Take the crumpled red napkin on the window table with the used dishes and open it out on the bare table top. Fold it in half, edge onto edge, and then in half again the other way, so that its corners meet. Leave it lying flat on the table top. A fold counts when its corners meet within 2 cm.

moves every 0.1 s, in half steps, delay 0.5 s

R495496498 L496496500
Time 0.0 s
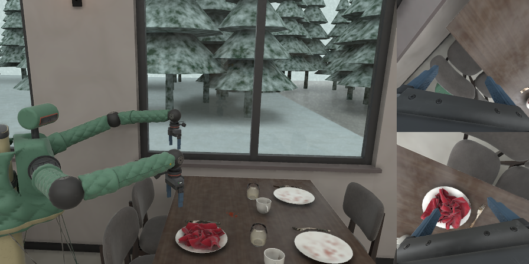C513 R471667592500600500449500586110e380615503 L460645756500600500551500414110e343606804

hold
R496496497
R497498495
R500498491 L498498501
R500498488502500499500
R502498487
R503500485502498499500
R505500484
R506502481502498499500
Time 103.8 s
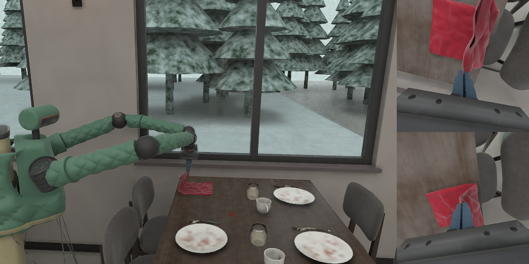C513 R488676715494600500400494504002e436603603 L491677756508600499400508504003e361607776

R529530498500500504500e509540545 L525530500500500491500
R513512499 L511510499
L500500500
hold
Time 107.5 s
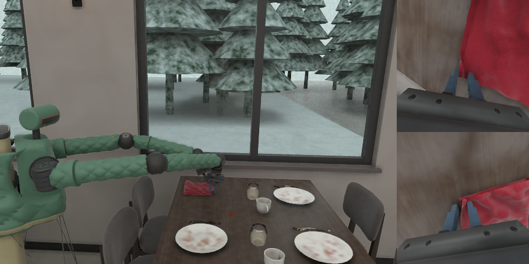C513 R523708713482598501402482504022e441629626 L523707754543590498410543503023e373635762

R496436500 L493438499
R496444500 L491450500e511510466
R496466500 L492468502e515516465
hold
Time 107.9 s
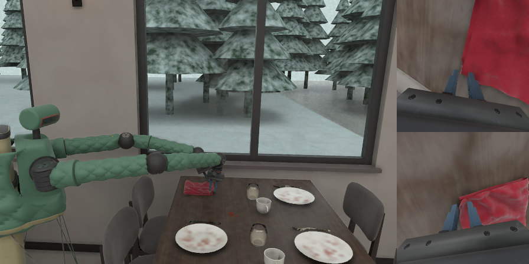C513 R524704713482598501402482504022e441626625 L524703754543590498410543503023e372632762

hold
hold
hold
hold
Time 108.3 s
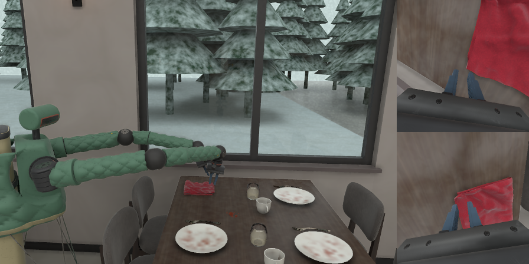C513 R523692713483598501402483504022e440620625 L523692754543590498410544503023e372626762

R493494499 L493494499
R493494499 L495494498
R496494500
hold
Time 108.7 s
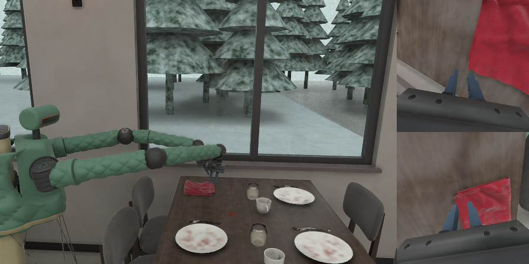C513 R523692713482598500402482504022e440621625 L523692754543590498410543503023e372626762

hold
hold
R501514502499500494478
R505536504500500488500
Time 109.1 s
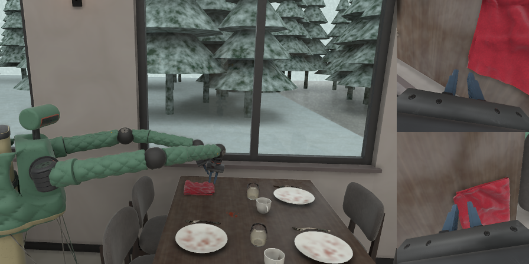C513 R522692713482598500402482504022e440620624 L523692754543590498410543503023e372626762

R506550503499500487500
R506552503499500487500e503534526
R505542504500500488500
R502530504500500491500
R498524501
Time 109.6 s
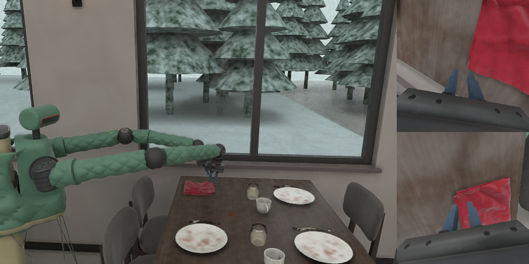C513 R523694713485599500401485504016e440622624 L523691754543590498410543503023e372626762

R496522500
R489516497
R484506493
R483496494
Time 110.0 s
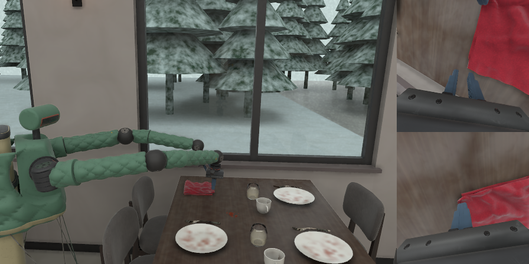C513 R525705714494600500400494504000e441624623 L523692754543590498410543503023e372626762

R483490494
R488476495
R494458497e500500521
R496442500e497490524
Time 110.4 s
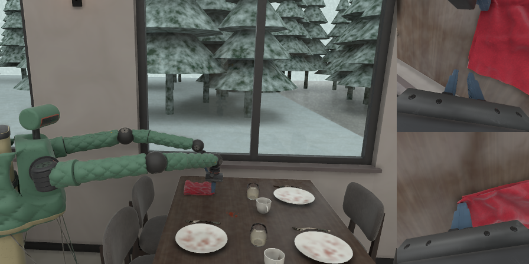C513 R524710714495600500400495504000e441626622 L523692754543590498410543503023e372626762

R496434502e497492524
R496440500e498494526
R497452499
R496472502
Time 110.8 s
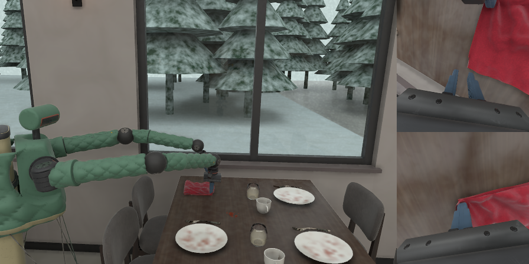C513 R522707713495600500400495504000e441623619 L523692754543590498410543503023e372626762

R498488501
hold
R497496499
hold
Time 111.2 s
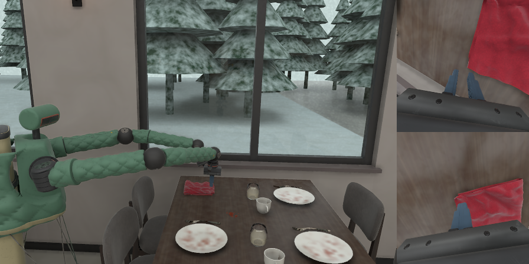C513 R522695713495600500400495504000e440617618 L523692754543590498410543503023e372626762

hold
R478504501
R455516502501500497500
R433526503500500496500
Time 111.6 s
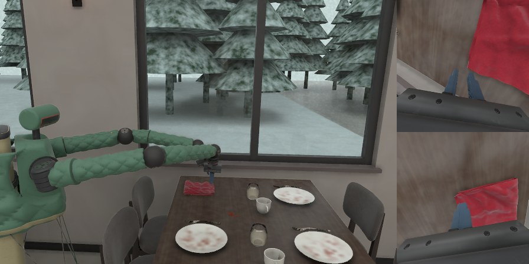C513 R522693713495600500400495504000e440617618 L523692754543590498410543503023e372626762

R423532501499500494500e500502479
R429532503500500496500
R444526501500500496500
R462524502
R480524502
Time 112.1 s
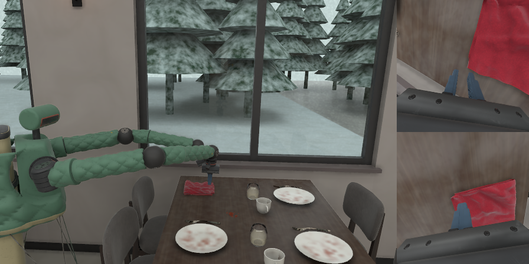C513 R516696713496600500400496504000e440616612 L523692754543590498410543503023e372626762

R488526500
R491524500
R488514500
R484506500
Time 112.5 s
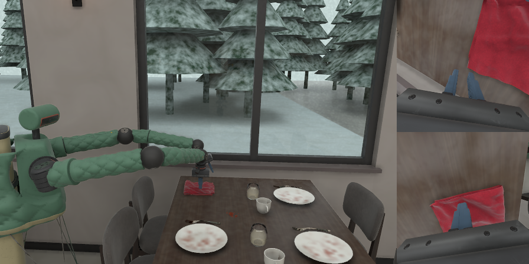C513 R502703714500600500400500504000e439615607 L523691754543590498410543503023e372626762

R483498498e502510512
R486490499e501504515
R488470500
R494450501
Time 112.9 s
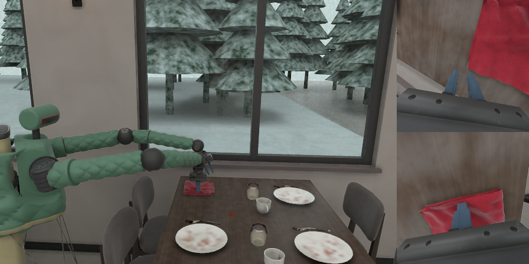C513 R500709714500600500400500504000e440617607 L523692754543590498410543503023e372626762

R498436501
R498434501e497484515
R498442501
R496450502
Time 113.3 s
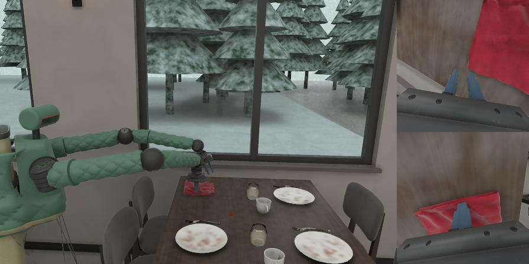C513 R497709713500600500400500504000e439615605 L523692754543590498410543503023e372626762

R497474499
hold
R497496499
hold
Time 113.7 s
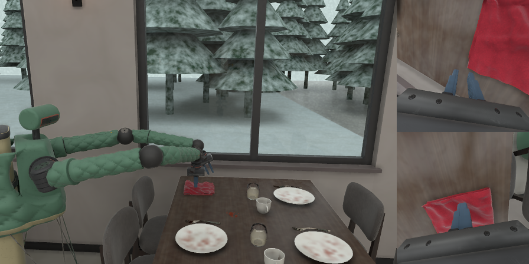C513 R497696714500600500400500504000e438609604 L523692754543590498410543503023e372626762

R498498501
R503516501
R507538501
R512558500e512544530
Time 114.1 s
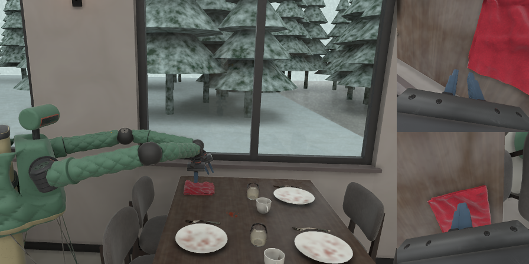C513 R497692713500600500400500504000e437609604 L523692754543590498410543503023e372626762

R514566501e512546534
R510554501e510542531
R504538500e508538523
R499520498e507530521
